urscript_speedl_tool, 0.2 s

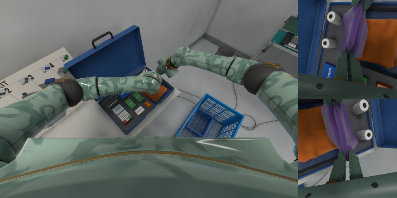R 57 557 458, -46 86 23, -61 -50 62, 8. L -18 557 385, -13 82 56, 61 51 -61, 4. Base. Head 0 63. Camera 672, 0 89 45, 100 0 0

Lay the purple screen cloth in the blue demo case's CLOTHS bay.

speedl(in_tool([0.001, -0.052, -0.011, 0.00, 0.00, 0.00]), a=5) # right
rq_move(242) # right
speedl(in_tool([0.004, 0.051, -0.011, 0.00, 0.00, 0.00]), a=5) # left
rq_move(241) # left
set_base([0.000, 0.000, 0.00])
set_head([0.00, 0.00])
